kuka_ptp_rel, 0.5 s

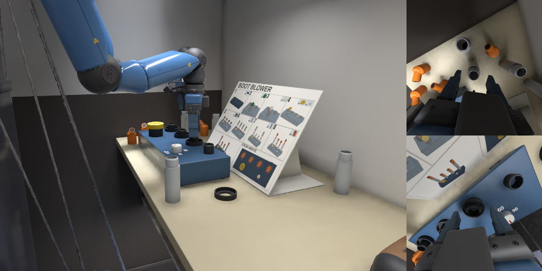R joints -33 14 88 0 -102 51, 455 25 116, 0 0 -100, -31 -95 -1, 70. L joints 18 14 93 -6 -100 42, 513 380 141, 7 13 -99, 88 -48 0, 60. Torso joints 786. Base. Camera 238 -887 330, 25 94 -24, 97 -26 1

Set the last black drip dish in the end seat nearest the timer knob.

R: PTP_REL {A1 7.58, A2 -3.13, A3 15.77, A4 0.17, A5 -10.15, A6 -7.90}
R: GRIP(76.6)
